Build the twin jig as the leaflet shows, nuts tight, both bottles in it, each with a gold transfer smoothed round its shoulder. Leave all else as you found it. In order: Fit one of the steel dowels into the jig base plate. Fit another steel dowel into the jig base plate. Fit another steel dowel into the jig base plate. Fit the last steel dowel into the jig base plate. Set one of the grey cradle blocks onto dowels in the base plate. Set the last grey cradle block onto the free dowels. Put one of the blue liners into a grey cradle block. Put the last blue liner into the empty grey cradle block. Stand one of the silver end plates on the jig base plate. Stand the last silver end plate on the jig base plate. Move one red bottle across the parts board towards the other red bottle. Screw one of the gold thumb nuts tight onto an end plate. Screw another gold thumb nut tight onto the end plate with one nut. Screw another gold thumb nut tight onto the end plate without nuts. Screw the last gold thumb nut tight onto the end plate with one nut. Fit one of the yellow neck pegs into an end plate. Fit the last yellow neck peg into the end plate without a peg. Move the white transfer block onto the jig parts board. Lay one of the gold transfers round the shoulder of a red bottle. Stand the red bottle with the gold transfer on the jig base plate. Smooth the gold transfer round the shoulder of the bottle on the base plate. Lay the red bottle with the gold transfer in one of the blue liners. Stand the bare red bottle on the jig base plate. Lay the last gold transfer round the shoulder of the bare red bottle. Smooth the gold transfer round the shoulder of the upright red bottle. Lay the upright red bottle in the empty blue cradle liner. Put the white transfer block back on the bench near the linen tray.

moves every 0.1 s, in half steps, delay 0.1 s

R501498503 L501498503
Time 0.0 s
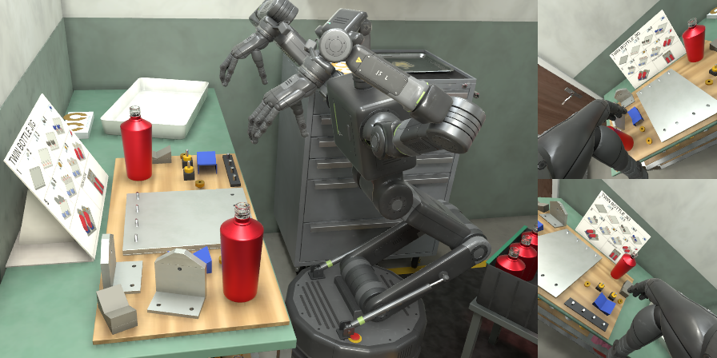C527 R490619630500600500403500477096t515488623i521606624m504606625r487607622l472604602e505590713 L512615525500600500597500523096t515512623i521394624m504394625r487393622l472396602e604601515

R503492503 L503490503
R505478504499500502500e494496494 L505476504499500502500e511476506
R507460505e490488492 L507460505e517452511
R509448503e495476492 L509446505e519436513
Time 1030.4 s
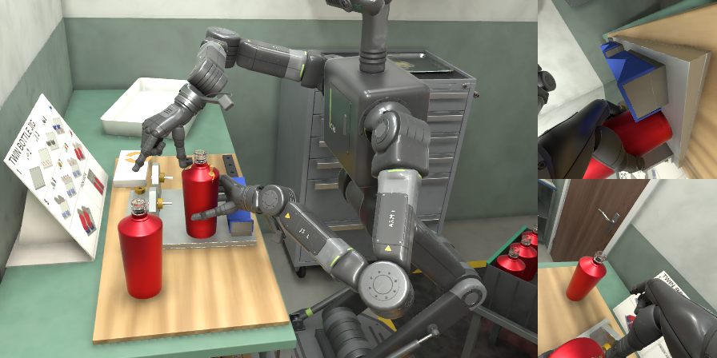C527 R448634522484598487426480436073t517487623i515606624m506544574r490540566l479539560e473592624 L467667530405530493507497400070t516496625i522408628m504413626r487410621l472396602e565663454

R523486525t498500500
R524496517t499500500 Lm501522495l500503502
R521504514e502492511 Li499524501l501510505
R512512507e501496503
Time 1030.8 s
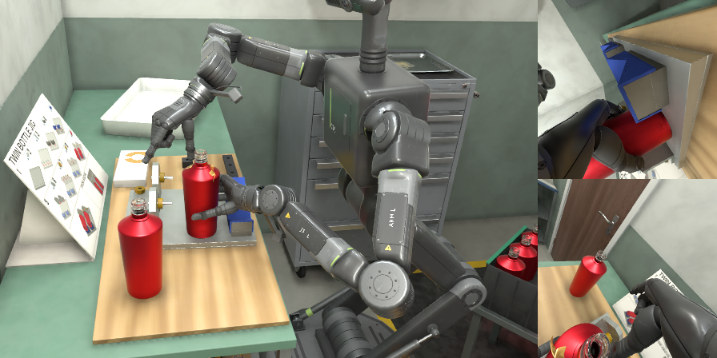C527 R452633526484598487426479436072t515488623i515606624m506544574r490540566l479539560e474591628 L467666530405530493507497400070t516496625i521409628m505413626r487410621l472400604e565663454

R508518503e499506497 Lt500451491l500497498
Re498512495 Li499527500l500503502
R501504503
R498506506 Ll500502501
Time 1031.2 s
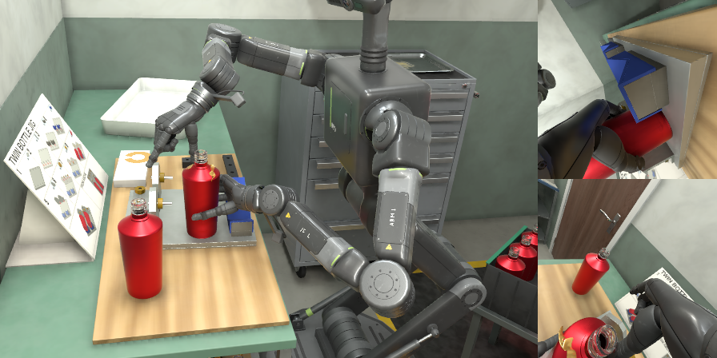C527 R453635526484598487426480436072t514488623i515606624m506544574r490540566l479539560e474592628 L467666530405530493507497400070t518497625i521410628m505414626r487410621l471400605e565662454

R497508509 Li499523500l501501500
R497508509
R495504509t502500500
R497494508
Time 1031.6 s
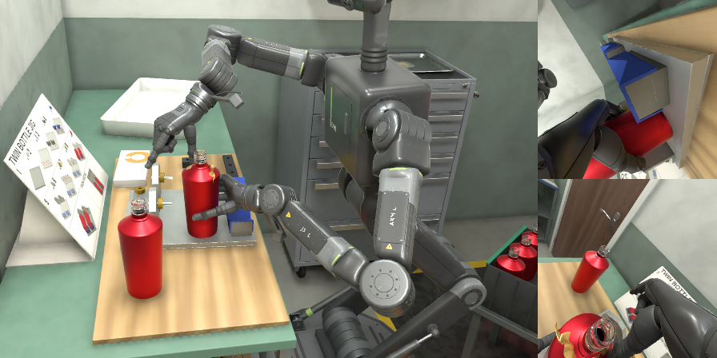C527 R452636528485598487426480436073t514487622i515606624m506544574r490540566l479539560e474593629 L467666530405530493507497400069t518497625i521410628m505415626r487410621l472399604e565662454

R501482503t502501500
R513478500 Lt497449491i499522501l502502501
R524482498
R520498497t499499500
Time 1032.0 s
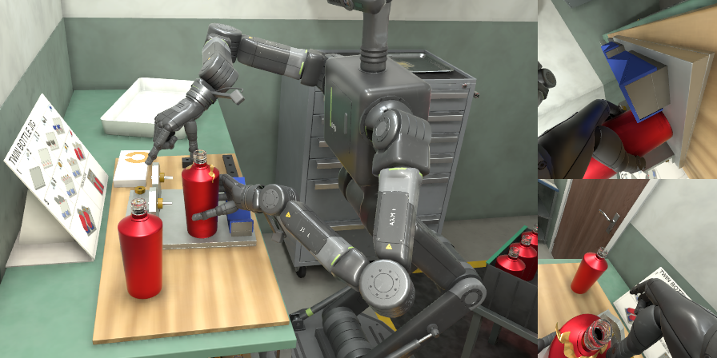C527 R454633528484598487426480436071t516488623i515606624m506544574r490540566l479539560e474592629 L467666530405530493507497400071t517497625i521408628m505414626r487410621l473399604e565662454

R510512497 Lt497450491i499527500m500520495l501500500
hold
R501504503e501496498
R500504506t501501501 Li499523500l500501500
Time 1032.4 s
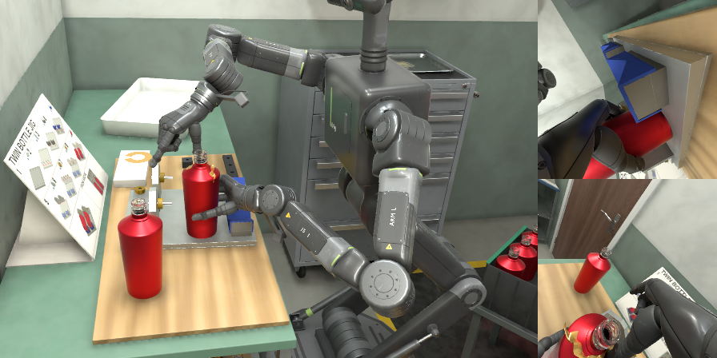C527 R455635527484598487426480436073t514487622i515606624m506544574r490540566l479539560e474592629 L467667530405530493507497400070t516497625i521410628m504414626r487410621l473397603e565662454

R498506510t502502501
R498506512
R498504512t502502501
R498494510
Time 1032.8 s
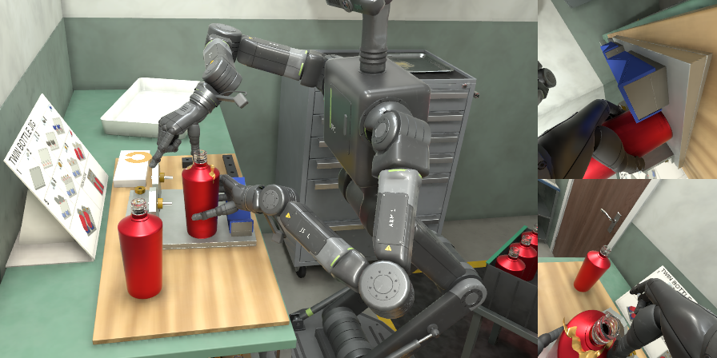C527 R454636529485598487426480436072t515488623i515606624m506544574r490540566l479539560e474592631 L467667530405530493507497400069t516497625i521410628m504414626r487410621l473397603e565663454

R502482505t502501500 Li500522501l500502501
R512478496t501500500
R522484491t499499500
R520500492 Li499526500m501520495
